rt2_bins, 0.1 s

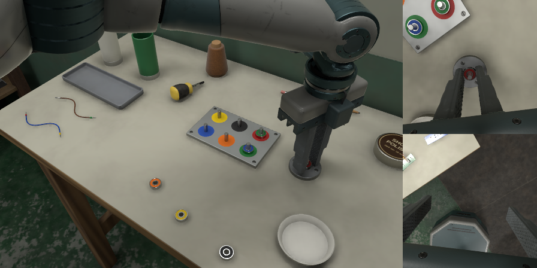R 711 4 1017, 0 0 -100, 0 -100 0, 128. L 708 527 821, 0 0 -100, 97 26 0, 21. Camera 453 177 1293, 13 70 -70, 97 -23 -5

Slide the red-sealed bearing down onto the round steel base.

0 128 128 128 128 128 128 0 128 128 128 128 128 128 255
